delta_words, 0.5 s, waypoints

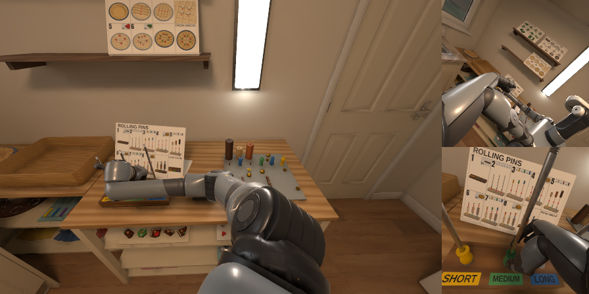R -402 550 521, -36 93 7, 32 5 95, 15, tips 16 25 124, 25 68 125, 6 44 67, -13 42 59. L -243 30 -293, 68 24 70, 72 1 -70, 96, tips 17 13 122, 29 -106 123, 6 -107 125, -18 -107 121. Base. Head -62 34. Camera 662, 0 56 83, 100 0 0

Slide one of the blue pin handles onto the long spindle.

R right 103 up 27 near 147 tipaway 0 open 7t500495500i501506500m500500507r500499507 L right 0t500500500 B500500500 E501500
